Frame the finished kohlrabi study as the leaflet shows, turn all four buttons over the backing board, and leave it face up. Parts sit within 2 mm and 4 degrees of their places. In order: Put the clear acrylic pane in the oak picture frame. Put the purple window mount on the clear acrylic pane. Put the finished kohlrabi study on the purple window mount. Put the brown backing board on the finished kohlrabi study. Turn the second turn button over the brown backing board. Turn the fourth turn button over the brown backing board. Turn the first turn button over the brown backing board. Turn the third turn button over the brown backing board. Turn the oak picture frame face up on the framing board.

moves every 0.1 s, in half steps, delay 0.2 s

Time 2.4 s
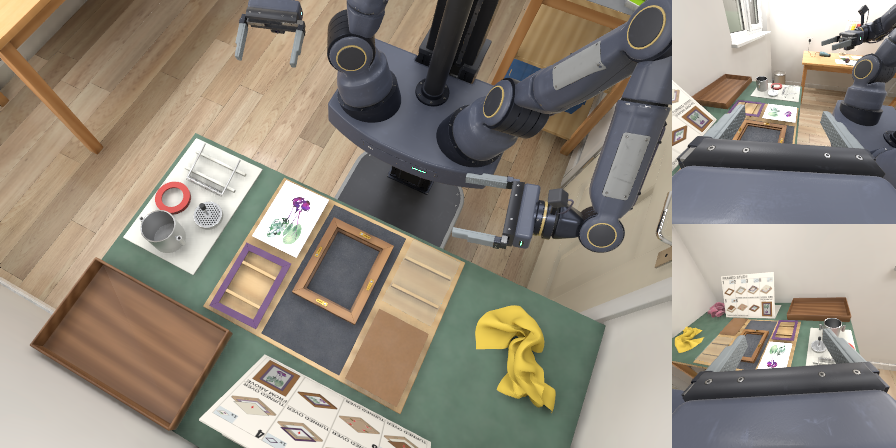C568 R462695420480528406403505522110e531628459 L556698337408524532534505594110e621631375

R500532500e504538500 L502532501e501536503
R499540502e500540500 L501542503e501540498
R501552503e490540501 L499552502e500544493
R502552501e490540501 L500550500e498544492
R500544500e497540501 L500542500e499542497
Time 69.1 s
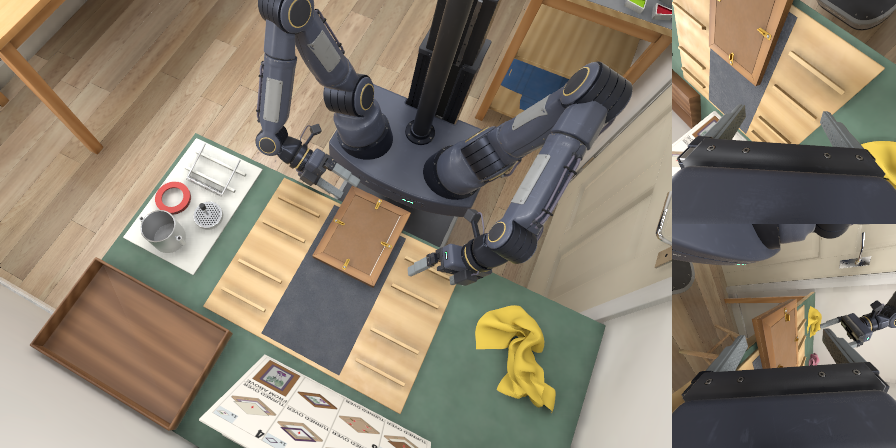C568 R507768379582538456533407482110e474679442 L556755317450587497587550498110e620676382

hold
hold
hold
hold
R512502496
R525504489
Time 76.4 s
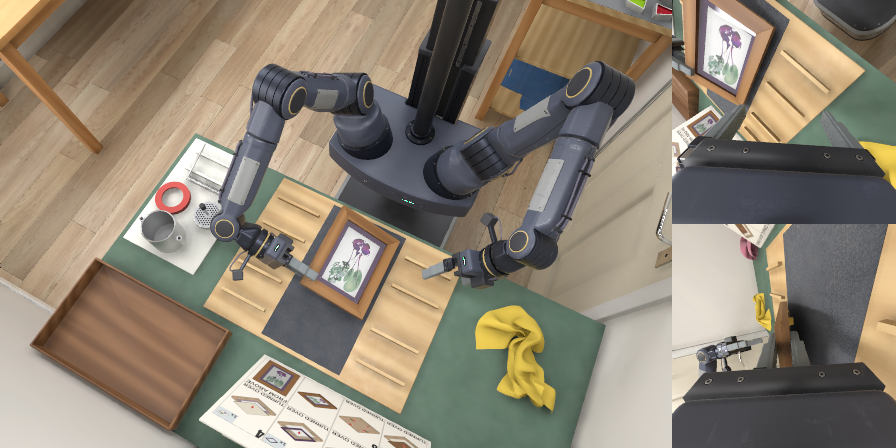C568 R485763319581537455467593517018e470696401 L559755316449586499586551501110e621676383

R501500503501500498540
R502498501501500498540
R502498501500500500540
R502498501500500500540
R501498503500500500539
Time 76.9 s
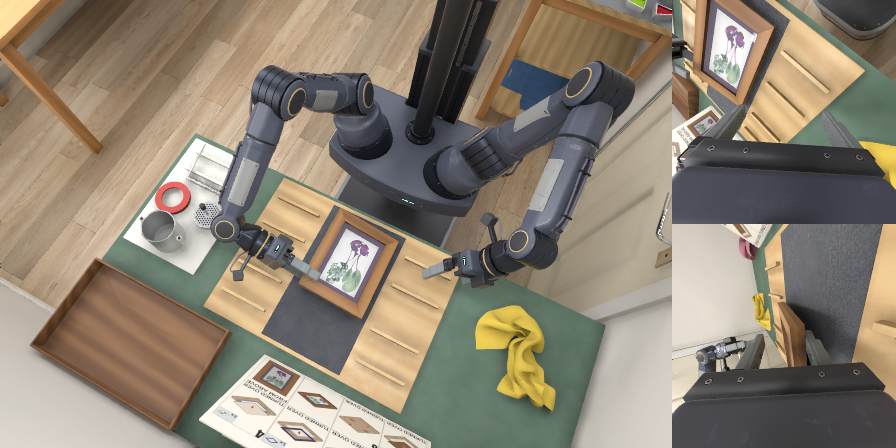C568 R485763319581537455468593518071e470696400 L559755316448586499586552501110e621676383

hold
hold
hold
hold
R492498505
R485498510
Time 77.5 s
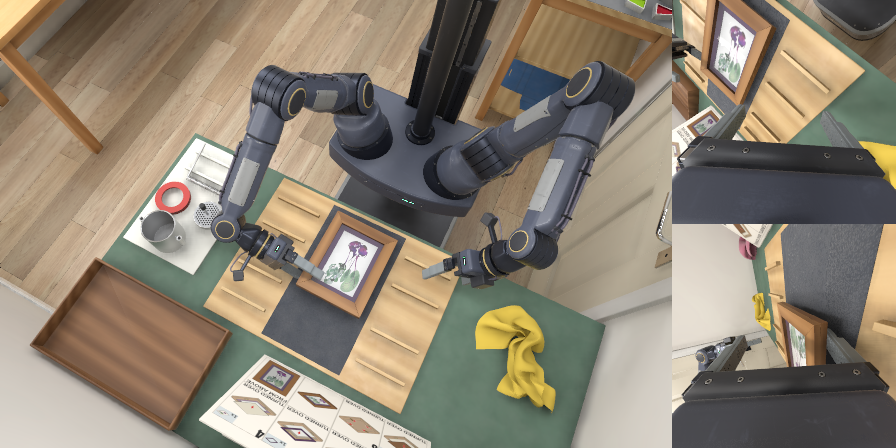C568 R485763319581537455468593518110e470696400 L559755316448586499586552501110e621676383

R480500514
R477500514
R476500513
R475498515
R470488519
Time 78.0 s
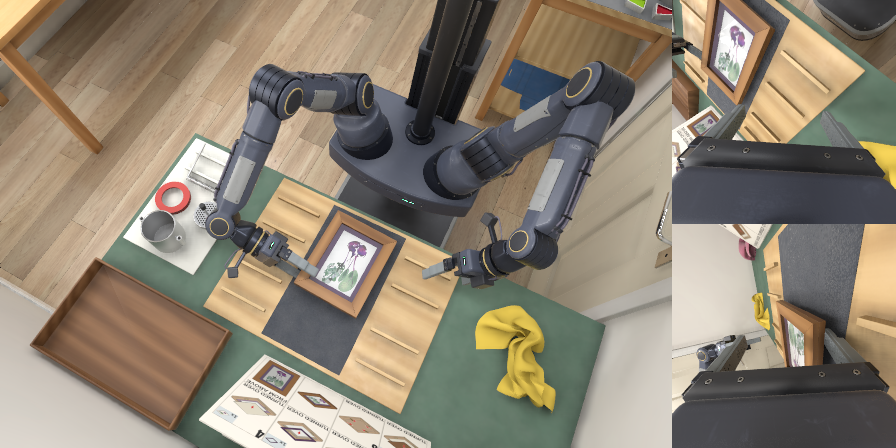C568 R481763322581537455468593518110e468697402 L559755316448586499586552501110e621676383

R464472525
R462452533
R460436539
R466430538
R472434535
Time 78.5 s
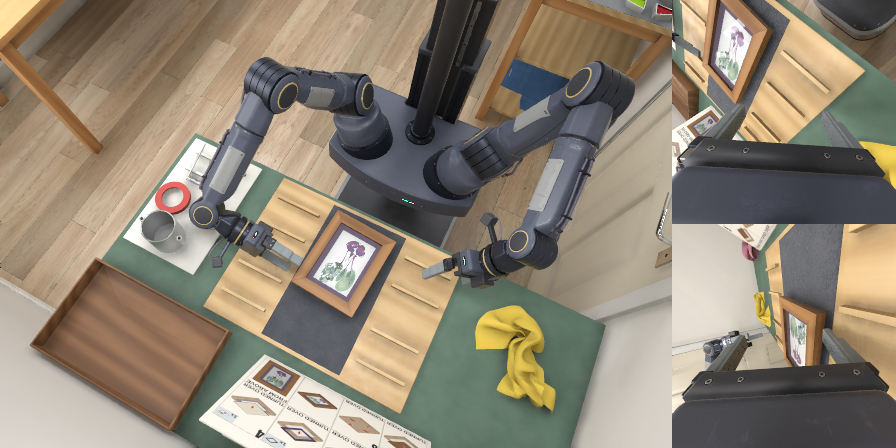C568 R471756328581537455468593518110e466694408 L559755316448586499586552501110e621676383

R480444530
R487458522
R493476512
hold
hold
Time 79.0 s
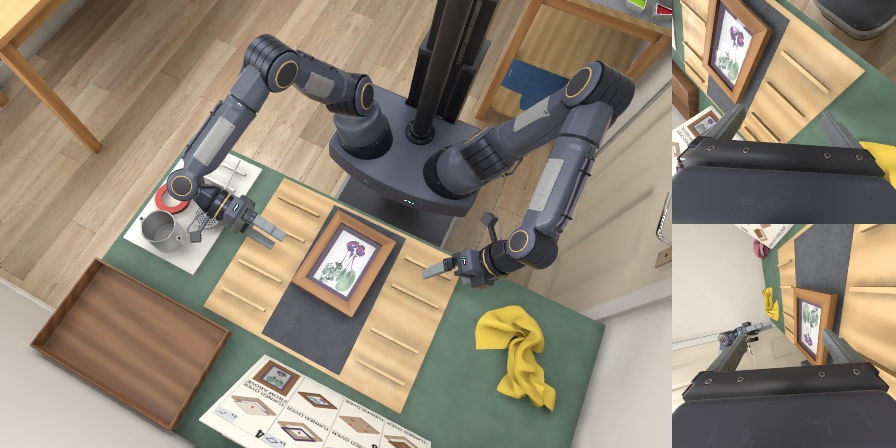C568 R465742336581537455468593518110e467690415 L559755316448586499586552501110e621676383

hold
R502498501
hold
hold
hold
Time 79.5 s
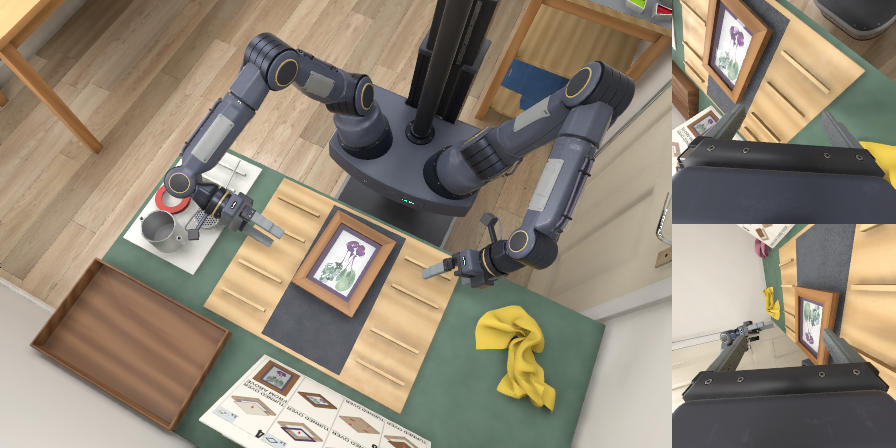C568 R465741336581537455468593518110e467690415 L559755316449586499586551501110e621676383

hold
hold
hold
hold
hold
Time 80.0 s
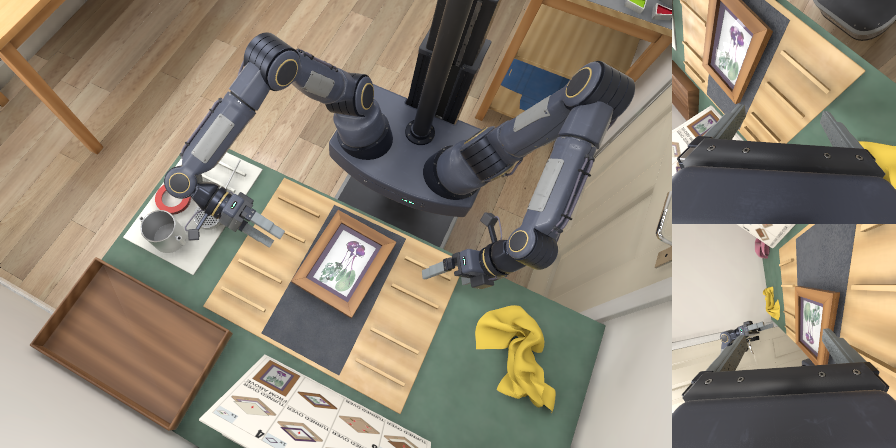C568 R465741336581537455468593518110e467690415 L559755316449586499586552501110e621676383

done
